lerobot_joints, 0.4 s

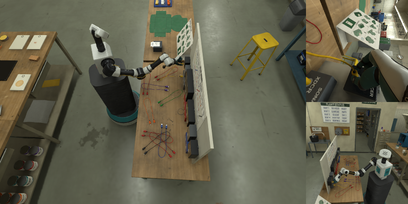R joints 52 -3 73 19 -67 -83, 748 -174 200, 71 -28 -65, 37 93 0, 3, tips 14 34 124, 16 59 125, 7 46 63, -10 43 55, -22 42 50. Torso joints 324. Base. Camera 172 -1221 1562, 10 46 -88, 95 -30 -5
{"j1.pos": 52.3, "j2.pos": -2.6, "j3.pos": 73.2, "j4.pos": 18.7, "j5.pos": -66.9, "j6.pos": -83.3, "grip.pos": 4, "thumb_x.pos": 14.4, "thumb_y.pos": 33.6, "thumb_z.pos": 123.8, "index_x.pos": 16.2, "index_y.pos": 58.6, "index_z.pos": 125.1, "middle_x.pos": 6.7, "middle_y.pos": 45.6, "middle_z.pos": 62.8, "ring_x.pos": -10.3, "ring_y.pos": 43.0, "ring_z.pos": 55.3, "little_x.pos": -21.8, "little_y.pos": 41.5, "little_z.pos": 50.3, "t1.pos": 324.4, "forward.pos": 0.0, "left.pos": 0.0, "turn_left.pos": 0.0}

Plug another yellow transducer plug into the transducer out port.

{"j1.pos": 54.0, "j2.pos": -2.1, "j3.pos": 71.1, "j4.pos": 19.5, "j5.pos": -68.0, "j6.pos": -82.4, "grip.pos": 0, "thumb_x.pos": 17.4, "thumb_y.pos": 48.6, "thumb_z.pos": 118.8, "index_x.pos": 18.2, "index_y.pos": 43.6, "index_z.pos": 119.1, "middle_x.pos": 6.7, "middle_y.pos": 45.6, "middle_z.pos": 60.8, "ring_x.pos": -10.4, "ring_y.pos": 43.2, "ring_z.pos": 54.9, "little_x.pos": -21.8, "little_y.pos": 42.5, "little_z.pos": 50.3, "t1.pos": 324.5, "forward.pos": 0.0, "left.pos": 0.0, "turn_left.pos": 0.0}
